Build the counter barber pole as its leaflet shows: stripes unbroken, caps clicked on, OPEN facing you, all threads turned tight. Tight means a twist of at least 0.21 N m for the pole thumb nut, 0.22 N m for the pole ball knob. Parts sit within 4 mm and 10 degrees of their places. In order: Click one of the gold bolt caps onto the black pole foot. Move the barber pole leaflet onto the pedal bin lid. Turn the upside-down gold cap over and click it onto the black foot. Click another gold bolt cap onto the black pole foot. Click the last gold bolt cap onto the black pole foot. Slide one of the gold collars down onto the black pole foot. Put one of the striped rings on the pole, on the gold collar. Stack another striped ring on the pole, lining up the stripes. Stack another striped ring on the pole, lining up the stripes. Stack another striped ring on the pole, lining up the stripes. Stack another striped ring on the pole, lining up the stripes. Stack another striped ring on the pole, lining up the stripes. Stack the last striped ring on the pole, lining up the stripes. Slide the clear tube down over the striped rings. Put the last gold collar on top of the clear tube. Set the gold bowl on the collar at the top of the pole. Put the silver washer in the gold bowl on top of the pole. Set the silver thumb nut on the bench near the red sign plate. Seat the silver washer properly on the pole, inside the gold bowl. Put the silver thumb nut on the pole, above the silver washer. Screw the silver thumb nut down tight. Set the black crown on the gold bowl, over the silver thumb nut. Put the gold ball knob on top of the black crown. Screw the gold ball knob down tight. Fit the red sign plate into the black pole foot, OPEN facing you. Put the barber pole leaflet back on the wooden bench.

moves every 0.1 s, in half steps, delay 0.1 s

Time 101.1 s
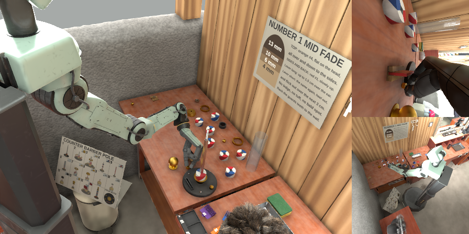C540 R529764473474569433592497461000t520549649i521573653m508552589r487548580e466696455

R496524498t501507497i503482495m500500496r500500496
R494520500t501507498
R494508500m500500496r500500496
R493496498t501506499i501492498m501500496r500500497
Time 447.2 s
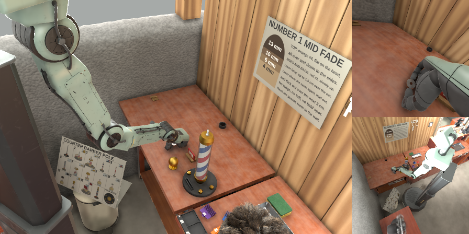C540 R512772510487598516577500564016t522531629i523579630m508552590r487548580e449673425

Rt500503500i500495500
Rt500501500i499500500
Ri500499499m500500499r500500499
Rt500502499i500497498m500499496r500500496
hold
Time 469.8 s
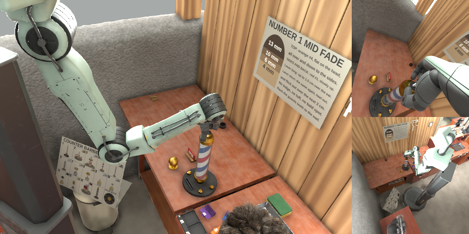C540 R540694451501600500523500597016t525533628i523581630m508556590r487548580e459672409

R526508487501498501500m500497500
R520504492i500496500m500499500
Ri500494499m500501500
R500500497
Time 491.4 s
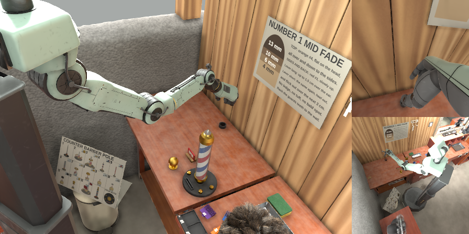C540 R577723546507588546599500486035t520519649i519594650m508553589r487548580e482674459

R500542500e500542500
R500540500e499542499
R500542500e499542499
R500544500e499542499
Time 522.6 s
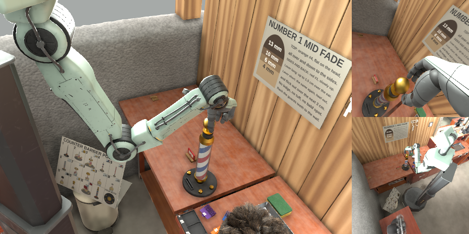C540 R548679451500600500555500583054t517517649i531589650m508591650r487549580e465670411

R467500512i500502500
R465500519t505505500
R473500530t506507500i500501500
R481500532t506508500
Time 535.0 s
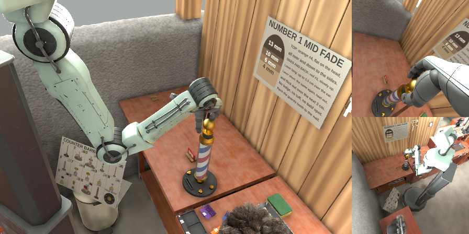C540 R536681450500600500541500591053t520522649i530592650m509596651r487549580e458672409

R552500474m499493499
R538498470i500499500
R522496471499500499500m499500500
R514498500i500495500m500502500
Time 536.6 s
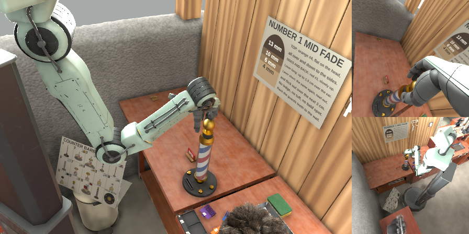C540 R534680450501600500538499592051t522524649i531592649m508597651r487549580e457673409

R544502492t497496500m500494499
R543500487m499493499
R523498490m499493499
R504496496
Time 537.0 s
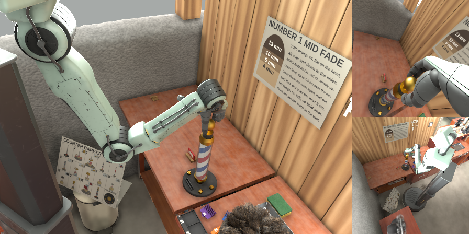C540 R541681448500600500538500592053t520521649i531593650m508593650r487549580e462671409

Rm500496499
hold
R510498493i499497501
R529498481
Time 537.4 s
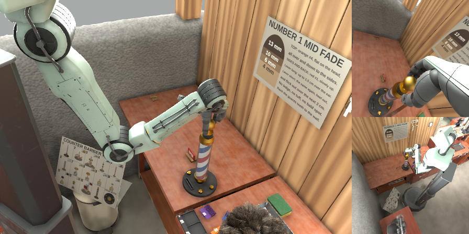C540 R542681448500600500538500592052t519521649i531594650m508591650r487549580e464671409

R535498473i499496500
R525498471i499494499m500501500
R516498499500498500500i499493499m500503501
R511500550i499493499
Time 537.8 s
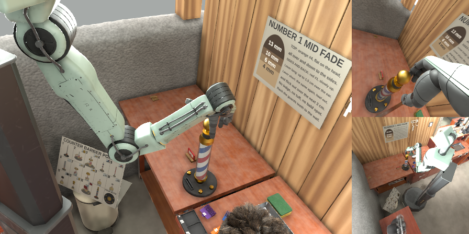C540 R548681445500600500538500593051t519520649i530592650m508590649r487549580e468669408

R499498564i500495499
R480500532i500501500m500501500
R469500507i501503501
R463500504t505504500
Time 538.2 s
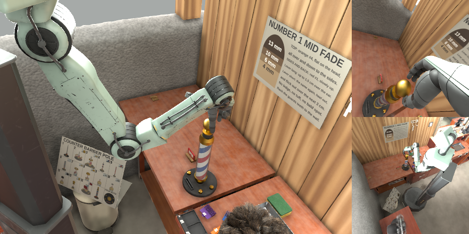C540 R545681453500600499537500593055t514517648i530590650m508591650r487549580e467669411

R464498514t507505500i500502500
R471498527t508507500
R468500513500498500500t507509500
R457502469t505511500
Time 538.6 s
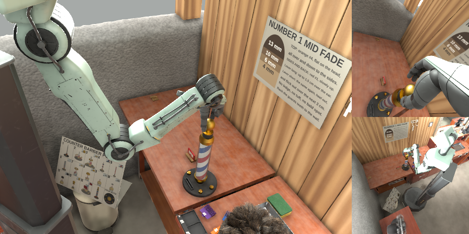C540 R539680455501600500537500593057t520515649i530592650m508592650r487549580e463671412

R466502452t501506500
R494500473t498499500
R523498492t497497500
R543500493m500495499
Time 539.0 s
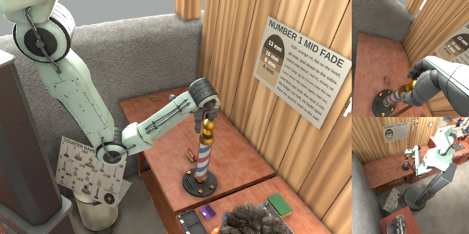C540 R534681449501600500536500593052t522523649i530592650m509596651r487549580e458673409

R554500485500500500500m499494499
R553500475t499499500m499494498
R539498472i500499500m499496499
R522496474500500500500i500496500m500501500
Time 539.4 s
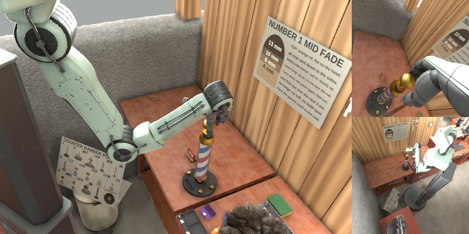C540 R546681445500600500536500593052t520521649i531595650m508590649r487549580e467669409

R511498503
R510498551i500494500
R499498564i500496499
R482500531i500500499
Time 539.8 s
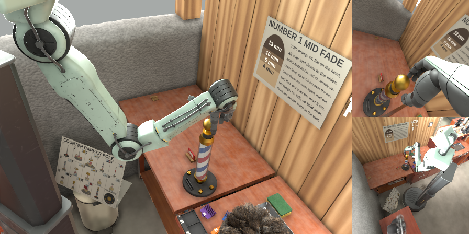C540 R548680452500600500536500593052t518519649i531590650m508592650r487549580e470668411

R469500505501498499500
R460500504t505504500i500502500
R463500516t506505500
R469500529t507507500
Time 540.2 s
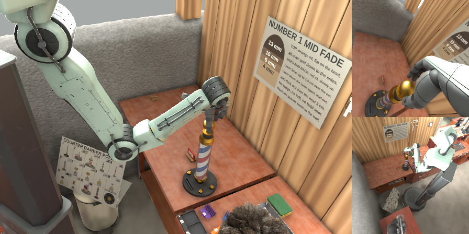C540 R541681453501600500535500594057t516515649i531591649m508592650r487549580e464670411

R481500518t506509499
R491500487500498500500t505511499
R504500469t502510499
R521498475t500506499
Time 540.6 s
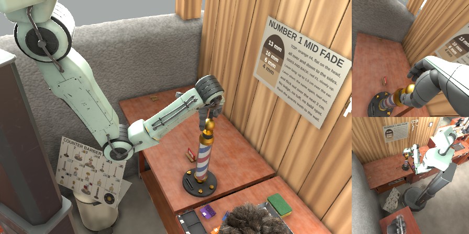C540 R539681453501600500534500594050t523522648i531591650m508592650r487549580e462671411

R523498487t499503500
Rt498502500
Rt497501500
R501500501t496501500
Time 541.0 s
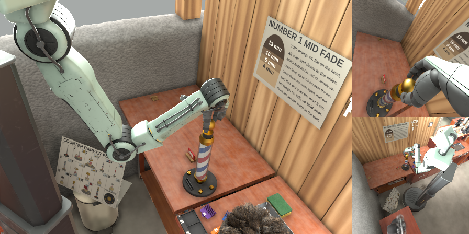C540 R542681451500600500534500594049t523523648i531591650m508592650r487549580e465670410

Rt496501500
R500500500t497501500
Rt498500500
R499500501t499500500i500497500m500497500
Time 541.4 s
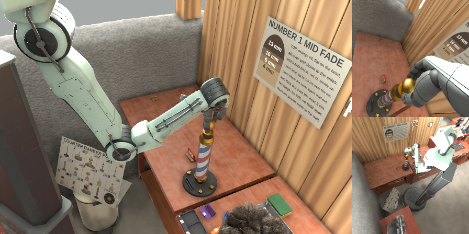C540 R542681451501600500534500594049t519523649i531591650m508592650r487549580e465670410

Rt500499500i500496500m500495500
Ri500496500
Ri500496500m500496500
Ri500496500m500496500
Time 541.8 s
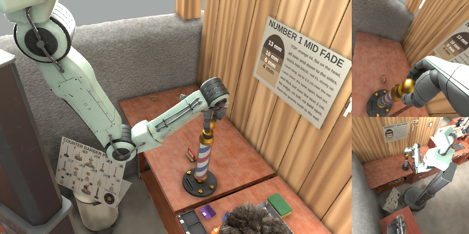C540 R542681451501600500534500594046t519522649i531587649m508587650r487549580e465670410

Ri500496500m500496500
Ri500496500m500496500
Rt501506499i500499500m500498499r500500499
Rt502519497i499494499m500493498r500500497
Rt503530493i498488497m499488495r500500496
Rt503532492i498485496m499485495r500500496
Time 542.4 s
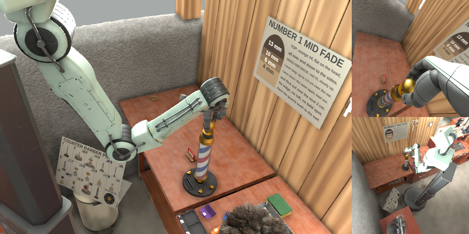C540 R542681451500600500534500594039t519525648i531583650m508583649r487549578e465670410

Rt503532491i498483495m499483494r500500497
Rr500500497
Ri498484496r500500497
Rr500501497
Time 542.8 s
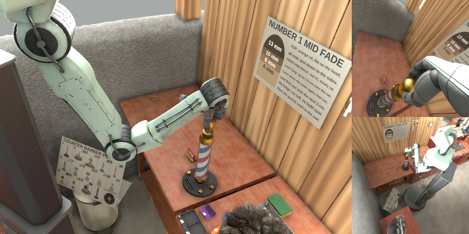C540 R542681451500600500534500594038t519525648i530582649m507582649r487549574e465670410

Rr500501497
hold
Rr500501497
hold
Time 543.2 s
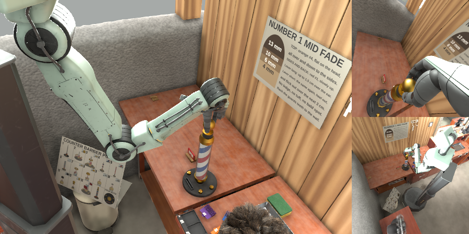C540 R542681451500600500534500594038t519525648i530583650m507582649r487550570e465670410

R501496501
Rt502532491r499501499
hold
hold
R499494501500516500500
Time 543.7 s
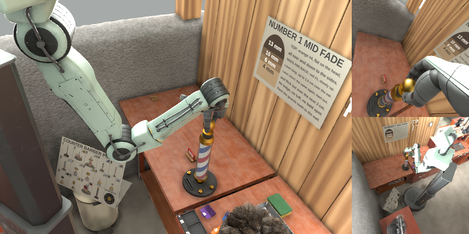C540 R542681451500600500534500594038t519525648i530582650m507582649r486551568e465670410

R499492501500532500500
R499490501501538499500
R499492501501538499500
R500492500501538499500
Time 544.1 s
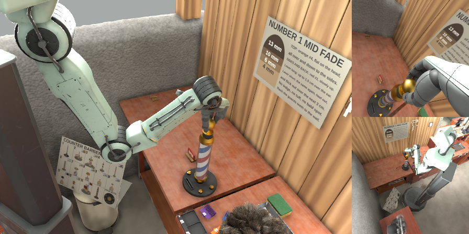C540 R541681451500600500557500582038t516525648i530582650m507583650r486551568e459672410

R500492500500536500500
R500492500499528499500t507533491
R500492500500518497500
R500490500501514499500
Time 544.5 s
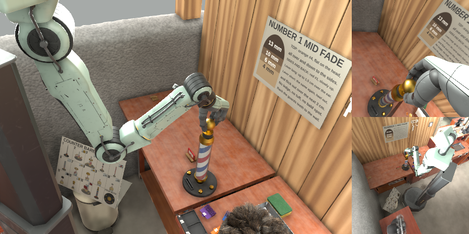C540 R541681451500600500572500570037t514525648i531581650m507583650r486551568e455673411

R500492500500514500500t509533491
R500492500500514500500
R500492500501516499500
R500492500500524497500t511533491
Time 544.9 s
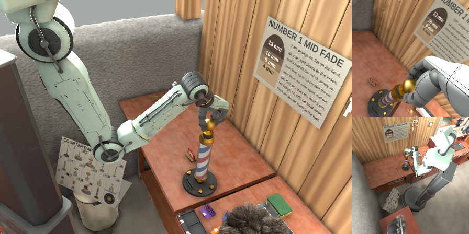C540 R542681451499600500578500563037t514525648i531581650m507583650r486551568e454674411

R500492500499534499500
R500492500500540500500
R500492500500538500500
R500492500499528499500
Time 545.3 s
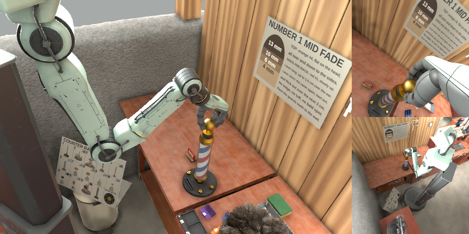C540 R542681451499600500592500539037t513526648i531581650m508583650r486551568e450674412

R500490500500520497500t515533491
R499500499500492500500
hold
hold
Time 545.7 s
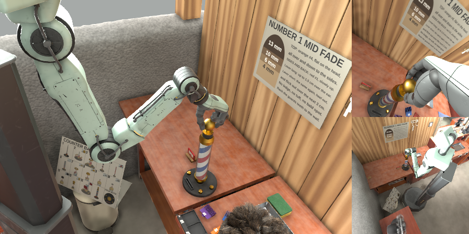C540 R542681451500600500591500540037t515525648i531581650m507582650r486551568e450674412

R499498501
Rt514533490
Rt508517497i498492498m500492497
Rt501500500i500499500m500499500
Rt500499500i500501500m500501500
hold
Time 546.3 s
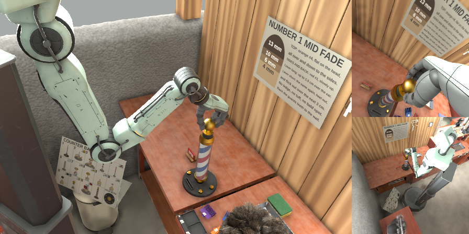C540 R542681451500600500592500540039t515524648i531582650m507583650r486551568e451674412

Rt501500500i500501500
Rt501500500i500501500m500501500
Rt501496500i500505500m500505500r500500501
Rt503494500i499510500m500509499r500498505
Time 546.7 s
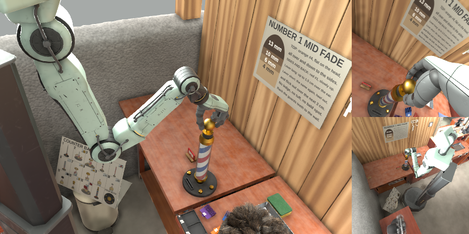C540 R542681451500600500592500539043t514522648i532584650m507585650r486551568e450674412

Rt504493500i499512500m501511499r501499506
Rt503496500i499507500m501507500r501499506
Rt502499500r500499506
Rr500499505
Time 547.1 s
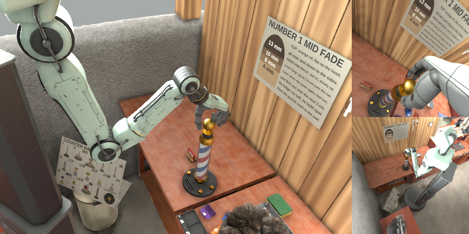C540 R542681451500600500592500539061t518516648i530596650m508596650r487549576e450674412

R497498506m500499500r500499504
R492496515
R488492528
R483488543
